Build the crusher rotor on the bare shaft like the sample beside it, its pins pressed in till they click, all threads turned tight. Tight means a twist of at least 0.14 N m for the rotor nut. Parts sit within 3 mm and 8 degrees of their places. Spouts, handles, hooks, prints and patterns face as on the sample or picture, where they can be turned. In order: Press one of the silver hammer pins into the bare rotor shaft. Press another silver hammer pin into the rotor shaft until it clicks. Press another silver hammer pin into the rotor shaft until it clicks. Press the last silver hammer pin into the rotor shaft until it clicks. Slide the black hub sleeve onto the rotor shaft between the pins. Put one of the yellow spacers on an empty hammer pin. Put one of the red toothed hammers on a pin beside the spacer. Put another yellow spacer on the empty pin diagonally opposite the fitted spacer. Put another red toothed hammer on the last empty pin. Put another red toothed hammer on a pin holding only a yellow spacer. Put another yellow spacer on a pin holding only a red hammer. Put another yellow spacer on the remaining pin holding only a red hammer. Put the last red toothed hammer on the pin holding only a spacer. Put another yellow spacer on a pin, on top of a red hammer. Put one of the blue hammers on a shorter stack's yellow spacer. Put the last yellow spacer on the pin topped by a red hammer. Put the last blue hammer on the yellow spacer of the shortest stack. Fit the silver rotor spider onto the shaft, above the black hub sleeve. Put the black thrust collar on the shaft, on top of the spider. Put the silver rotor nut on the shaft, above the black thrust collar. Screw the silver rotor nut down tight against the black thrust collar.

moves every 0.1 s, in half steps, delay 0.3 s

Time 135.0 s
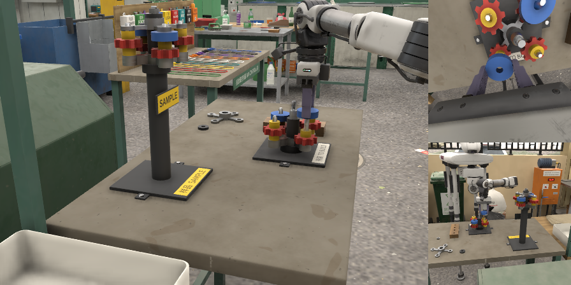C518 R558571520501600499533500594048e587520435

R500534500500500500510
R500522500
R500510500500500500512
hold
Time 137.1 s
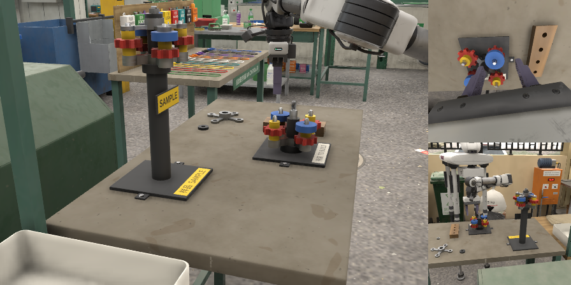C518 R542564552502600499513500599060e566511466

R449532601500488500500
R449532601500488500500
R449532599500486502500
R449532599500486502500
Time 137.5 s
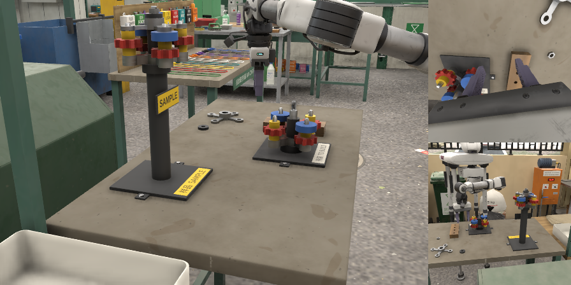C518 R531569573502600500503500600060e558514487

R449534599500486502500
R451540597500488502500
R453546588500488502500
R465554565500490502500
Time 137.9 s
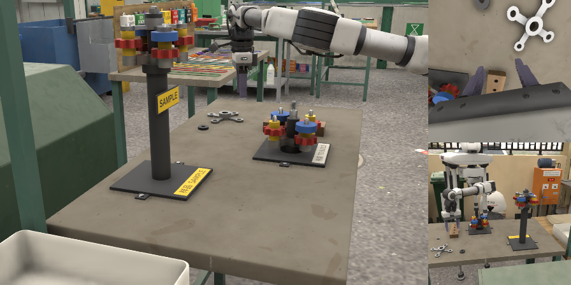C518 R521575594502600500494501600060e555519511

R477554539500492502500
R487536517
hold
hold
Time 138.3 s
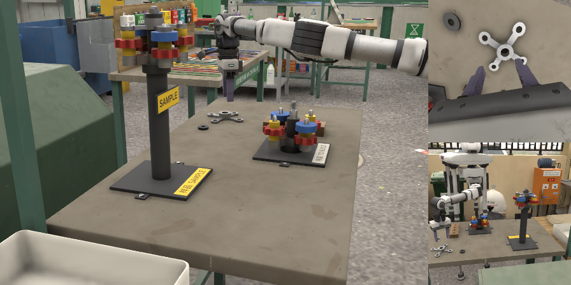C518 R512584612502600500485501599060e560527536

hold
R498516498
R498530498500502500500
R500540498500504500500
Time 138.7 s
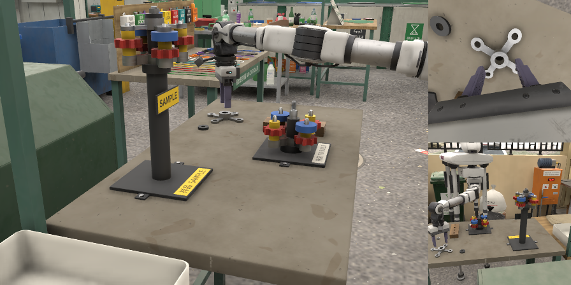C518 R511589614501600500484500599060e561530540

R500538500500504500471
R500528500
R500514500
hold
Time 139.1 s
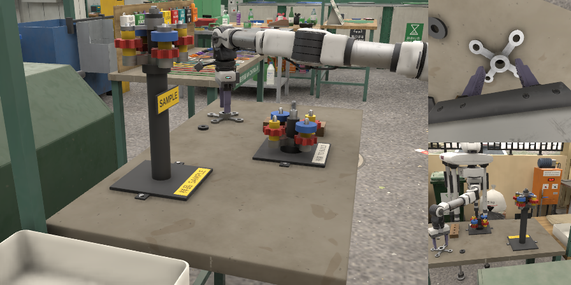C518 R510594614501600500485500599060e561533539

hold
R500502500500500500490
R500502500500500500490
hold
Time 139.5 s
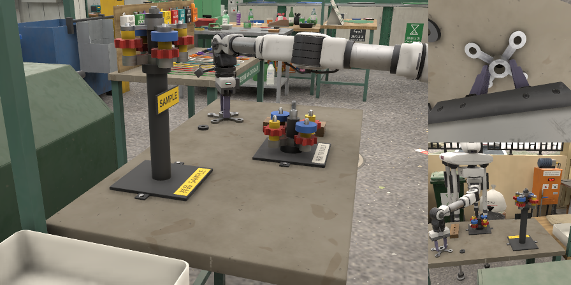C518 R510597614501600500486500599040e561534539

hold
R502484498500502500500
R504466491500504500500
R513444473500508500500
R525430451500510500500
R536432428500512500500
R542440417502514500500
R545448410500514498500
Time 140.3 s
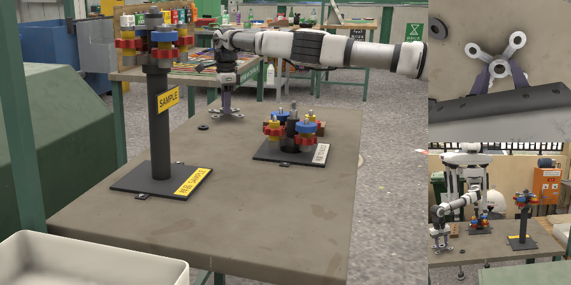C518 R512592612501600500489500599040e559531535

R547450410500514498500
R548452410500514498500
R548452410500514500500
R548452410500514500500
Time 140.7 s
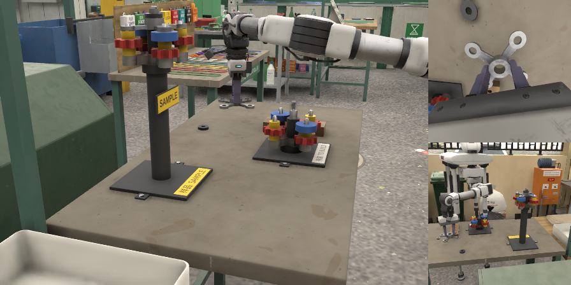C518 R520580596501600500498500600040e555522512

R547452410500514500500
R546452408500514498500
R546452408500514498500
R548452410500514498500
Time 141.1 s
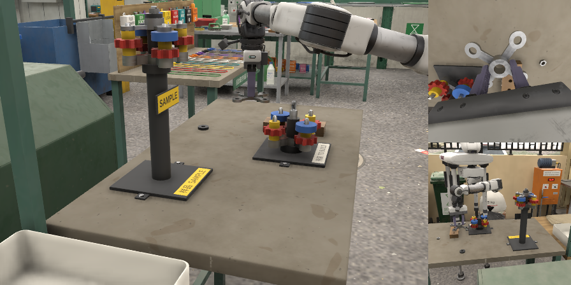C518 R529571577501600500508500600040e557515490

R548452410500514500500
R548452408500514500500e552478415
R546460408500514498500
R543482415498514498500
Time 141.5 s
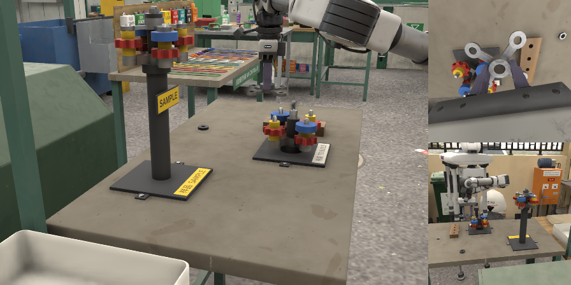C518 R539561558501600500518499598040e564511471

R537506426500512500500
R524528453500510500500
R510536478
R503526495500504498500
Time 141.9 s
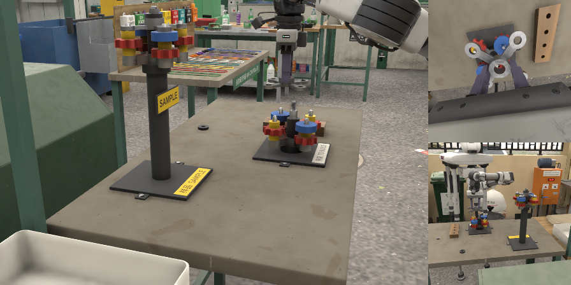C518 R548554539501600500528500596040e575508453

hold
hold
R500498500
R500502500
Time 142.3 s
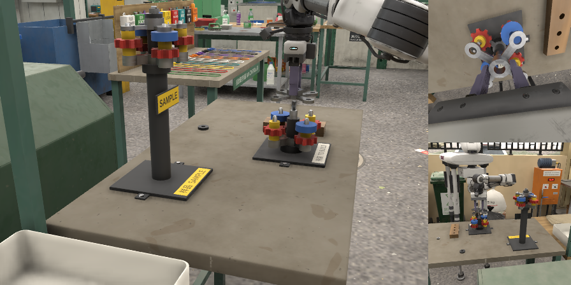C518 R552561533502600500533499594040e578513447

R500514500
R500528500
R500534500
R500532500
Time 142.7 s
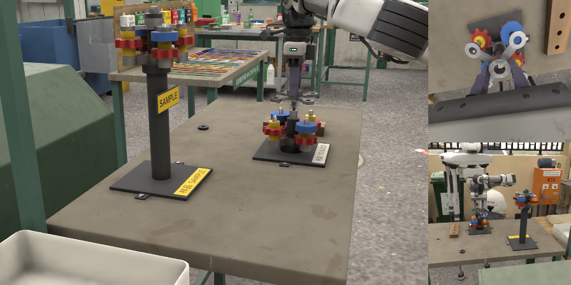C518 R552561533502600500533499594040e578513447

R500526500
R500522500
R500520500
R500520500
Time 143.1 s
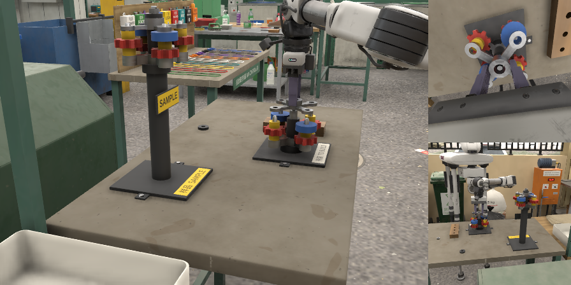C518 R552568533502600500533499594040e577517446

R500514500
R500506500
hold
hold
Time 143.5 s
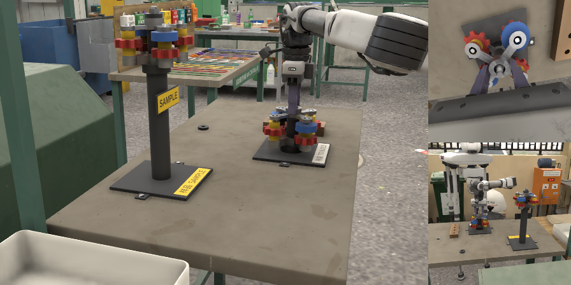C518 R552573533502600500533499594040e577519446

R500502500500498500510
R500502500500498500508
hold
hold
hold
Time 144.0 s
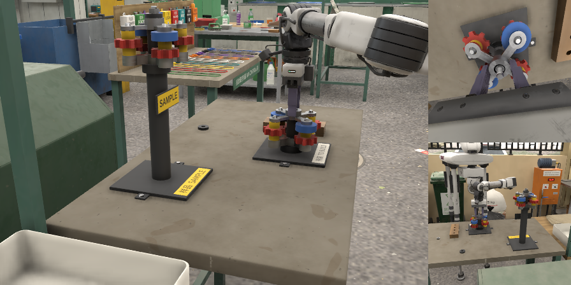C518 R552574533502600500533499594040e577519446

hold
hold
hold
R500480500500500500506
R495464505
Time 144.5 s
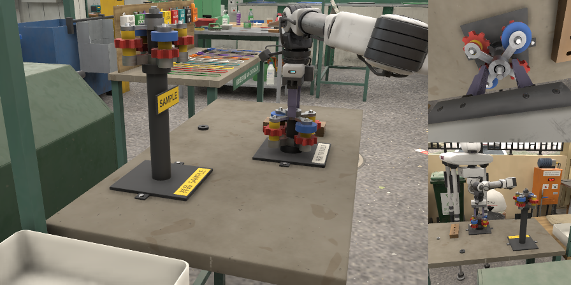C518 R552574533502600500532499595048e577519446

R474462525
R450474548
R428496564
R420514572
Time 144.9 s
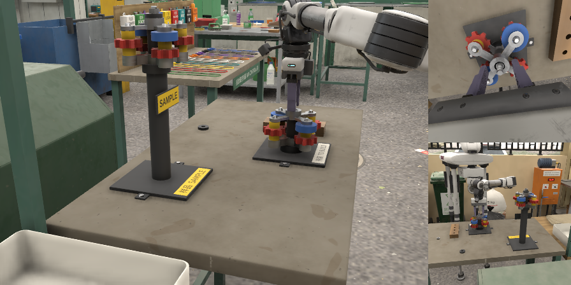C518 R551569534502600500532499595048e577518446

R416524576
R414528577
R414530577
R416530576500502502500
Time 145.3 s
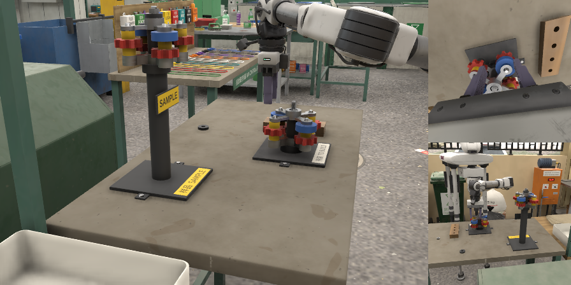C518 R538568545502600500533499595054e567517460

R416530576
R414530577
R414530577
R416534574
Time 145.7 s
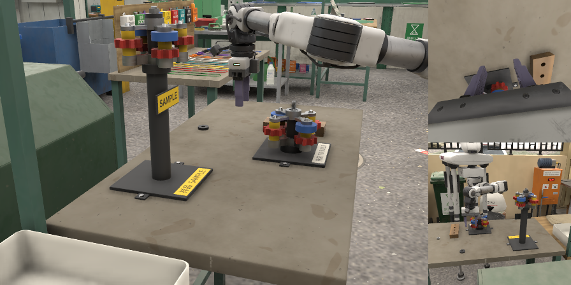C518 R519575563502600500533500594054e558521479

R422548571
R432562561
R453568541
R473564521
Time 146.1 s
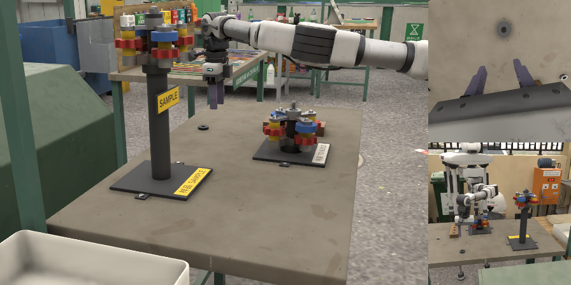C518 R501581579502600500533499594054e554526503

R489540508
R496516503
R500502500500500500500
hold
